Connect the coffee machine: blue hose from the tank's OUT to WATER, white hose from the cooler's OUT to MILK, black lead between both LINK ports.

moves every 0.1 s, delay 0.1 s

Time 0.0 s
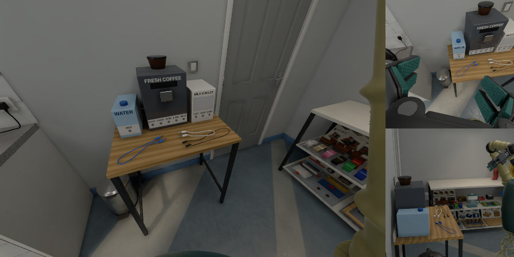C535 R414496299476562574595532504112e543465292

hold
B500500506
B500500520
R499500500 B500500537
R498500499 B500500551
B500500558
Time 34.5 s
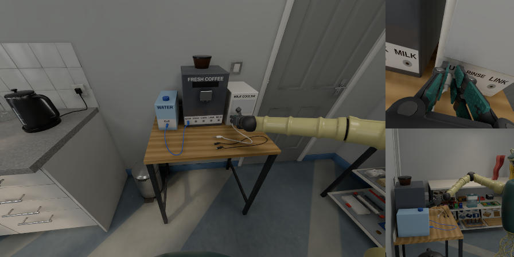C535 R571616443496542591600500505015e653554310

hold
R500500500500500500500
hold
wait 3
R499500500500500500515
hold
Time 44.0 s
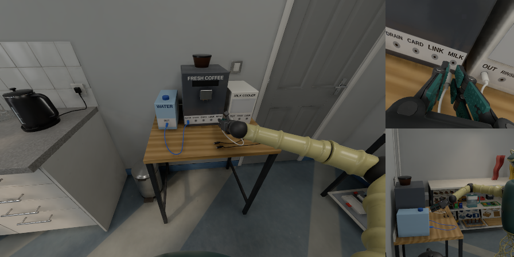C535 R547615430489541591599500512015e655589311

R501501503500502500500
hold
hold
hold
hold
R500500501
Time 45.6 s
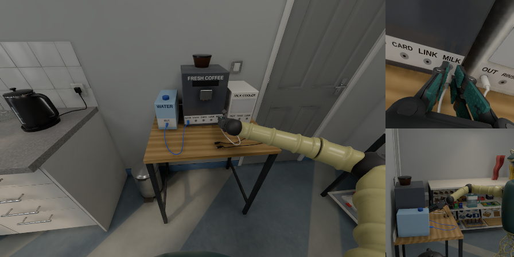C535 R548616437495541591600501505015e650590317

R499499506
R499500507
R500500508
R500500508
R500500508
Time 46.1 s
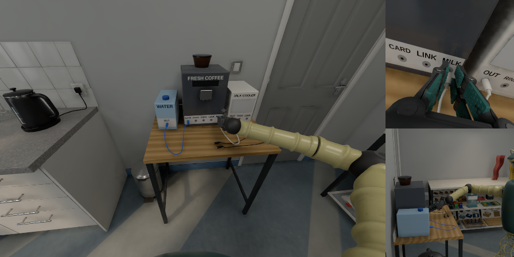C535 R547616439495541591600501505015e649589318

R499500510
R499500511
R500501513
R500501511
R499501510
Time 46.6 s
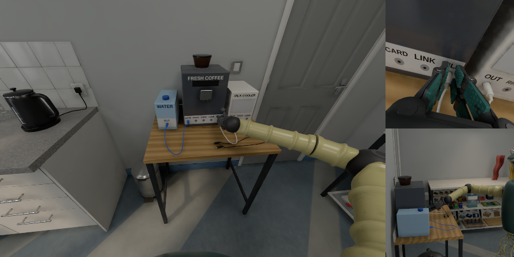C535 R547616442495541591600501505015e648589319

R499501510
R499501513
R500501515
R500501501501500500500
hold
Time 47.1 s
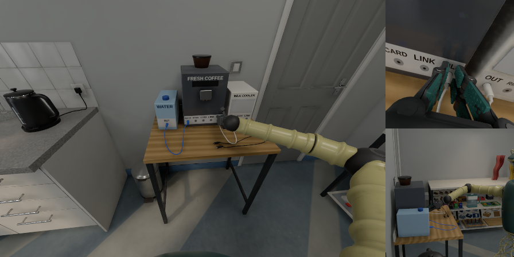C535 R547616443495543590600500505015e647588321

hold
hold
hold
R500501502
R500500500500500500500
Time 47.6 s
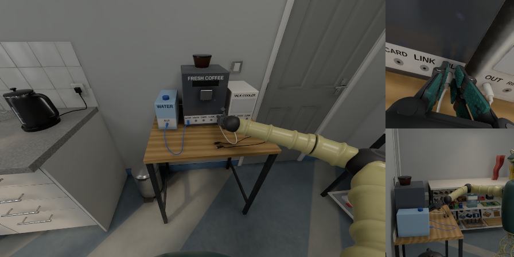C535 R547616442495542591600500505015e647588320

hold
hold
hold
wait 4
R500500500500500500515
hold
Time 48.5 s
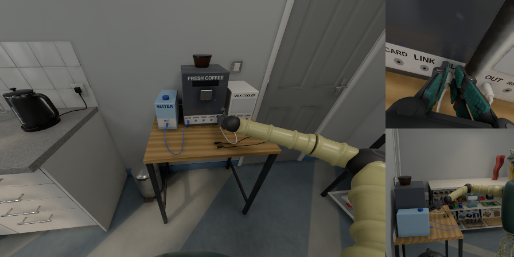C535 R547616442495542591600500505015e647588320

hold
hold
R499497498
R500489491
R501481484499500500526
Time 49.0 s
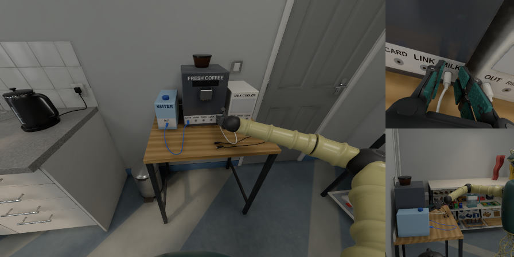C535 R547615441495542591600500505030e648588319

R500476478496496499500
R499478476494491499500
R498486480494487499500
R497495486494484498500
R497499490495483498500
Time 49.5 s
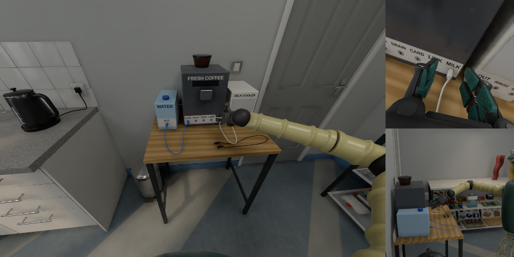C535 R547605430483549585598500520056e654580313

R498498490495482499500
R497497489495482499500
R497498489495482498500e509493488
R497499489495482497500
R498499489496483497500
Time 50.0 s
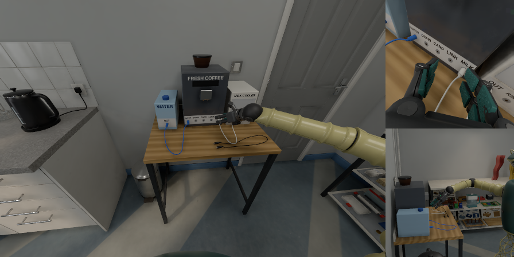C535 R545605424459558571586500551056e659574305

R498498489496483497500
R497499489496482497500
R497500489496482497500
R497500489497482497500
R497501489498482497500
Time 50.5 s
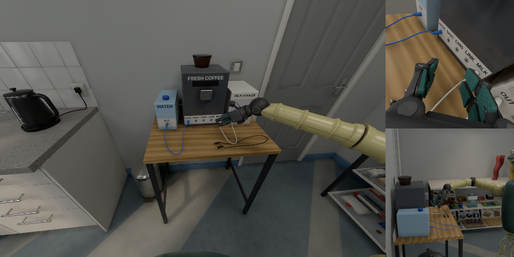C535 R544604418442565550565500576056e661571303

R497503489498482498500
R497505489499482499500
R497506489500482499500
R498507489500482500500
R497508488500482501500e497516506
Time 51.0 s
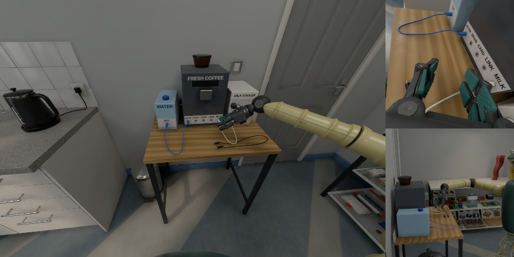C535 R543606412431567527535499594056e660575304

R498509488500483501500
R498509488500482501500
R497508489500482501500
R496509489499482501500
R498509489499482500500
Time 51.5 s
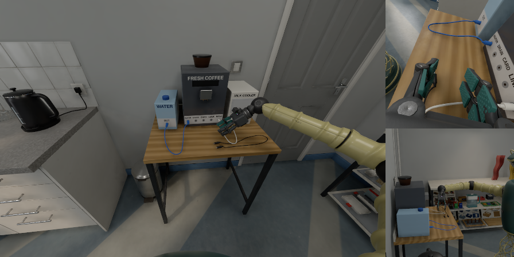C535 R541611405424565502502499600056e658582308

R498508489500483500500
R498506491500487501500
R498504494500491501500
R499502497
hold
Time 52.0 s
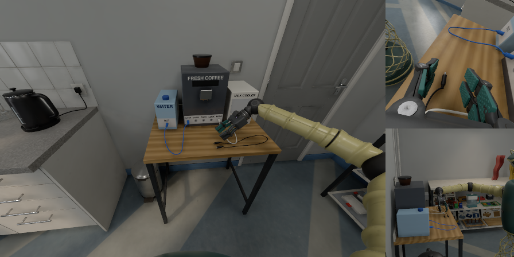C535 R541614400425564483477499597056e654585312

hold
R498503499498499503469
R498507499497499507500
R498511500497499512500
R498512499496498514500
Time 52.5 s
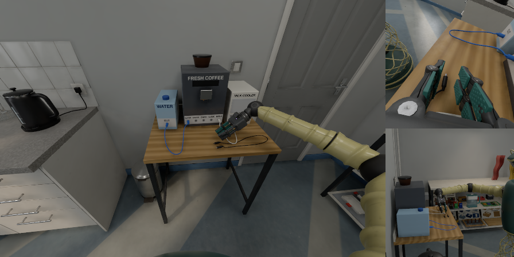C535 R540616400421558480476500597024e654588312

R497513499496498513500
R497515499497499510500
R498514499498500506500
R499513499
R499509500
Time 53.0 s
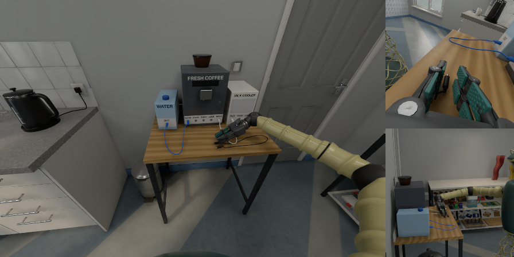C535 R539624400412541476474501597025e653598311

hold
hold
R500499500500500500475
hold
hold
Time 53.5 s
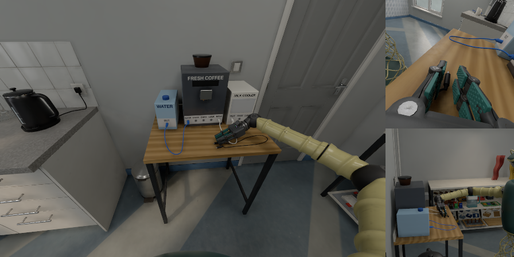C535 R539626400412541476474501597018e653599311

hold
R499498500
R500486502501504500500
R501474506501509500500
R501470508500513500500
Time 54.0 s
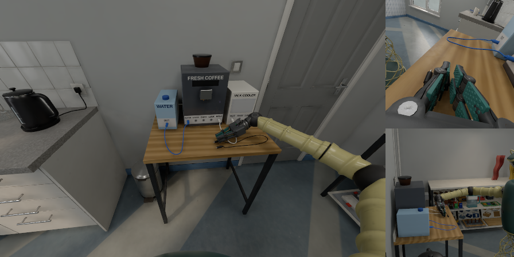C535 R540622401411541480478500598012e654598310

R501474509500517500500
R501485510501519501500
R501495509501519501500
R500500509500518501500
R499500510500518500500
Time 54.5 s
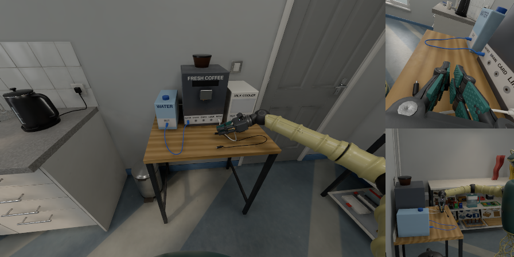C535 R540613406409541509510500599012e660592303

R498500510500519500500
R499500510500519500500
R498501509500519500500
R498501509500518500500
R498500509500517500500e502480498
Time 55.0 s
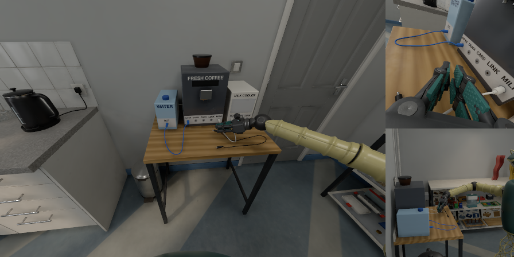C535 R539614412418541540544500590012e664586297

R497500508500515500500
R497501507500513500500
R497501505500511499500
R497499505500510499500
R497500505500510500500e497502504
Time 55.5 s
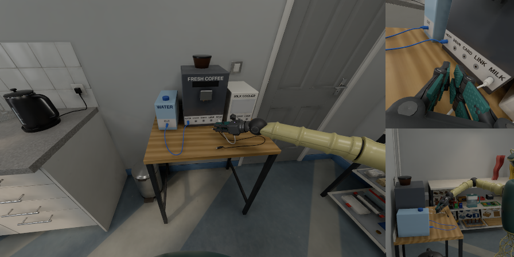C535 R538615416431541559565500576012e664574299

R497500506500510500500e497520505
R497501508500513500500e497526507
R497499510500515500500
R495500511500516500500
R496500512500518500500
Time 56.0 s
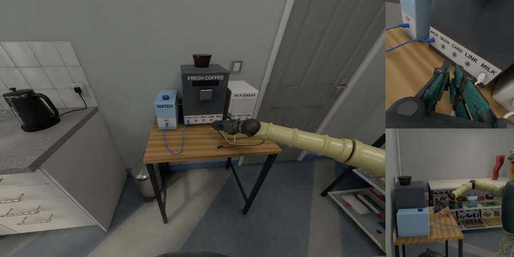C535 R537613421447542574581500559012e662580302

R496501513501519500500
R495501514501519500500
R494502515500519500500
R495502515500518500500
R496502514500516500500
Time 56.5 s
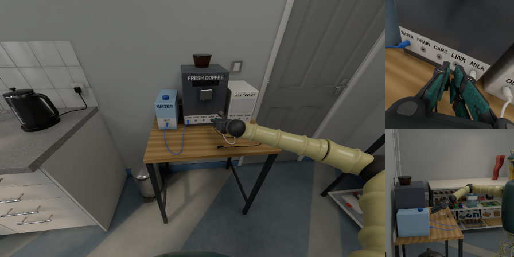C535 R535614428474541588596500528012e653589313

R498501513500513500500
R499502511500510499500
R499503509500508499500
R499502506500505500500
hold
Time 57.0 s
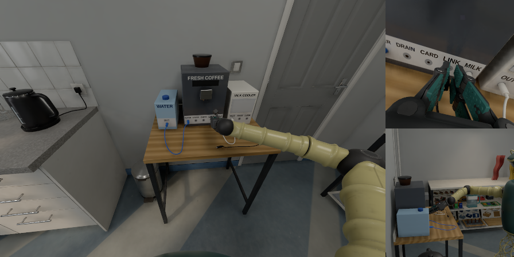C535 R534614435492540591600500508012e644592323

hold
hold
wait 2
R500500501500502500500
R499501503500505500500
R498501505500507500500
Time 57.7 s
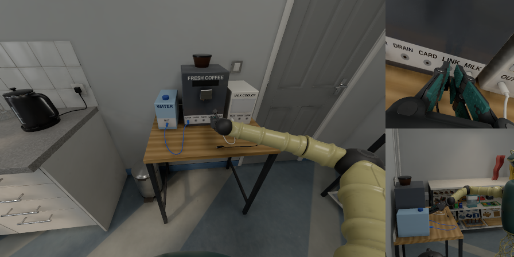C535 R534615435495540591600500505012e643592324

R498501505500508499500
R499500505500506500500
R498500505500503500500
R499499505
R499499505
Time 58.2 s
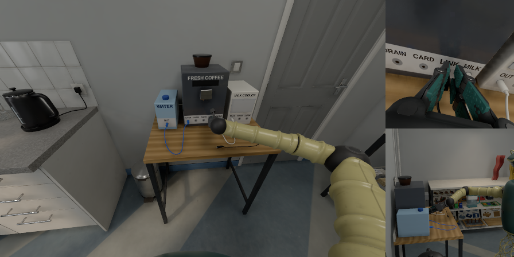C535 R533615438504541591600500496012e637593329

R500500505501498500500
R500500503501494500500
R500499502502490500500
R500499501502489500500
R500499501501492500500
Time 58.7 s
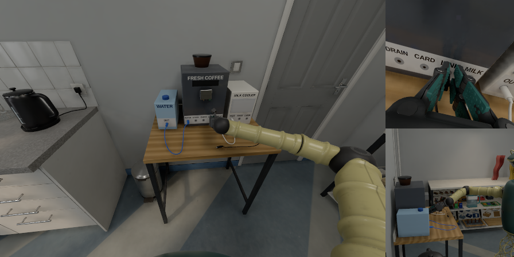C535 R534615439495540592600500506012e640592327

R499499501501498500500
R498499502500503500500
R498499504
R498499507
R499499509e497505502
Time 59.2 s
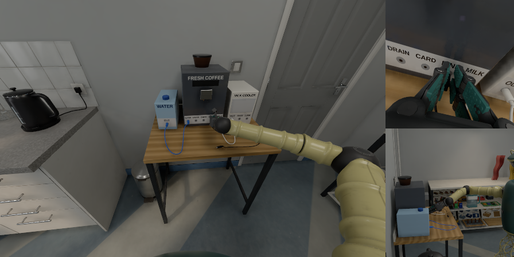C535 R534615440493540591600499507012e641592326

R499500510
R499500511
R499500510
R499500513
R500501501501500500500
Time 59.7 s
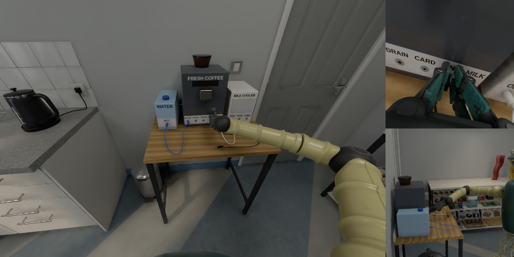C535 R533615442493542591600500508012e640592327

hold
hold
hold
hold
R499501501501500500500
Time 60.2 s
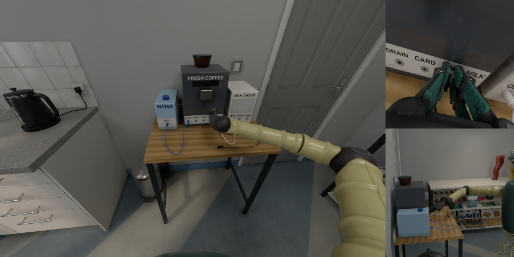C535 R533615441493541591600500508012e640592326

R500500500500500500500
hold
hold
hold
R500500500500500500518
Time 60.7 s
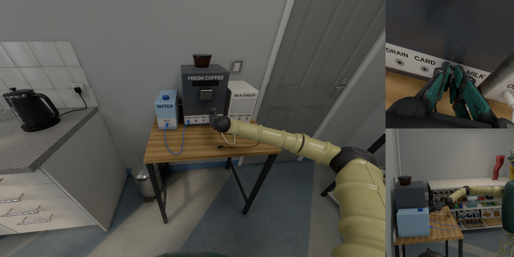C535 R533615441493541591600500508012e640592326

hold
hold
hold
R499497498
R500489490
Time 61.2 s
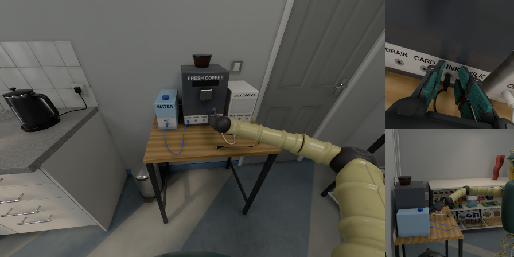C535 R533615441493541591600500508030e640592326

R502480482499500500526
R503475476496496500500
R502478474494491499500
R502487479494487498500
R502495485494484498500
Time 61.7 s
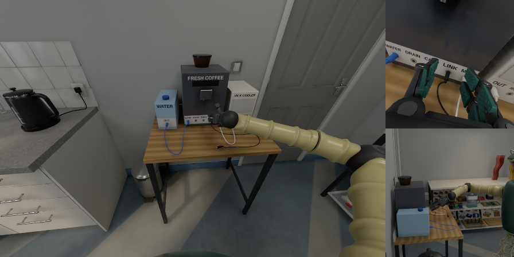C535 R535605430485546588599500517056e646585321

R503499487494482499500e519492479
R503498486494482499500
R503498486495482498500
R502498487495482497500
R503498487495483497500
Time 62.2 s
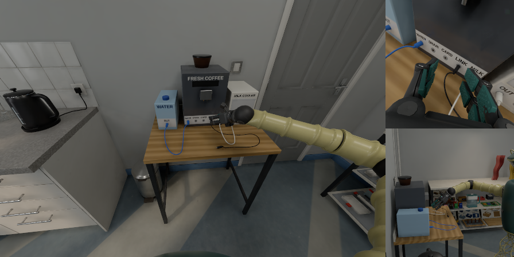C535 R536604422461555573588499547056e655579311

R503498486496483497500
R503498486496482497500
R503499487495482497500e505499493
R503499487496483497500
R503501487497482496500
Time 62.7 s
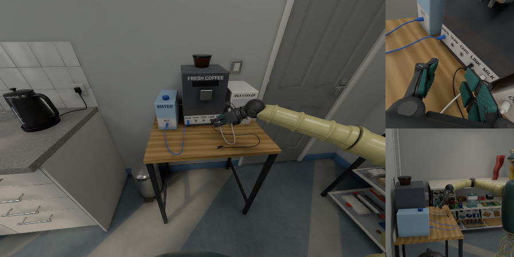C535 R538603415443563553568500573056e660574305

R503501486498482497500
R503503486498482498500
R503505486499482499500
R503506486499481499500
R503508486500481500500
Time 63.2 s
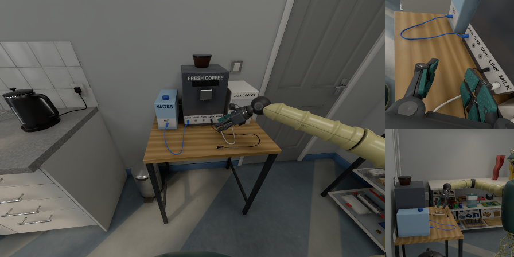C535 R540605406432567530540500592056e661577303

R502509486500482501500
R503509486500482501500
R503509486500482501500
R503509486500482501500
R503510485500482501500
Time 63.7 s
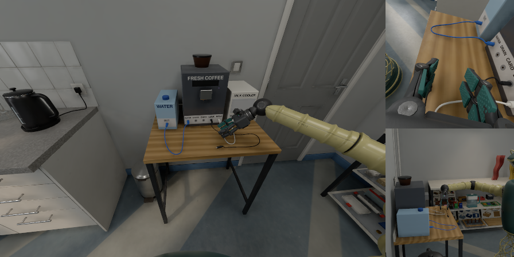C535 R542609399425566505506500600056e661582303

R503510486500482501500
R503509487499483501500
R502507490499487500500
R502505493500491500500
hold
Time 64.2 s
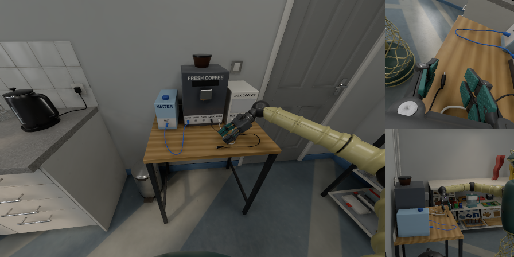C535 R543614392425564483477500597056e659586306

hold
R499500500
hold
hold
R499501500
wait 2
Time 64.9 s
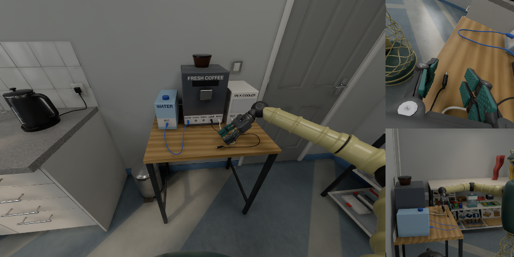C535 R544615391426564481475500597056e659587306

R499500500499500500469
R499502499499500503500
R498506499498499508500e500515498
R498509499496499512500
R497512500496499514500
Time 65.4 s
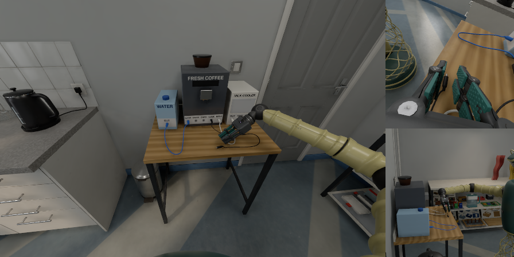C535 R543617391421558479474500597025e659590306

R497514499496498513500
R497515499497499510500
R498515500498500506500
R499513500
R499508500
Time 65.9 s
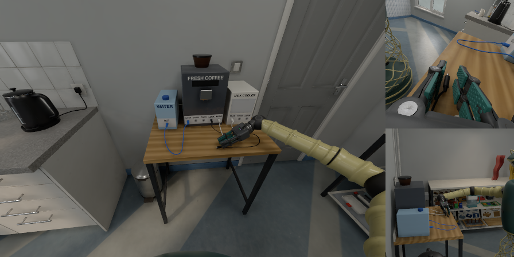C535 R542625391412541475473501596025e658599304

hold
hold
R500500499500500500475
hold
hold
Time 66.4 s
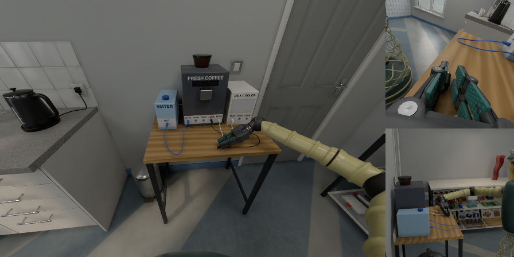C535 R542626391412541475473501596012e658600304

hold
R500498501
R503487503500502500500
R508474505500506500500
R513463508501510500500
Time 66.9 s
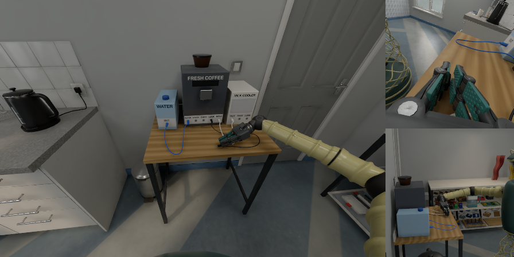C535 R543622392412541477475501597011e658600304

R517460511501513500500
R519471512500515500500
R521485513500517501500
R521494514500518501500
R520499514500518500500
